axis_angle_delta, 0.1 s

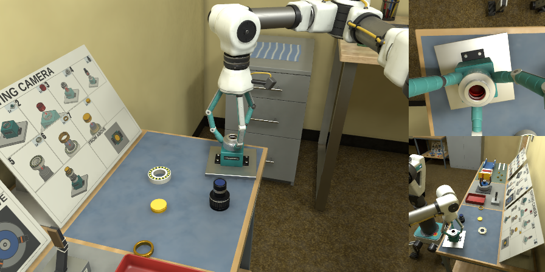R 448 -308 75, 0 1 -100, 55 84 1, 44, tips 0 -28 199, 25 14 199, -25 14 199. Base. Camera 319 485 582, 21 -82 -52, -97 -25 0

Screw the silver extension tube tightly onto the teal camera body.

position: 0.0 0.0 -0.1; rotation: 0.04 -0.02 -1.00 1.8; gripper: 4.6; thumb: 0.0 -0.1 0.0; index: 0.0 0.1 0.0; middle: -0.1 0.0 0.0
base: 0.0 0.0 0.0
